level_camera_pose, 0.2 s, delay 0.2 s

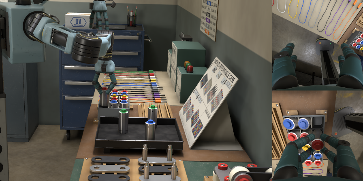R -120 479 1800, 0 100 0, -100 0 -2, 12, tips 19 -14 130, 19 14 130, -19 13 130, -19 -13 130. L -181 266 2235, 0 100 0, 44 0 -90, 112, tips 19 66 131, 19 -66 131, -19 -66 131, -19 66 131. Base. Camera 603, 1 26 97, 100 -3 0
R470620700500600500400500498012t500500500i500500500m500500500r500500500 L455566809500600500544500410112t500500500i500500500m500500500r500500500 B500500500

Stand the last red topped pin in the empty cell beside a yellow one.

R470630700500600500400500498000t500510496i500483493m500483493r500517492
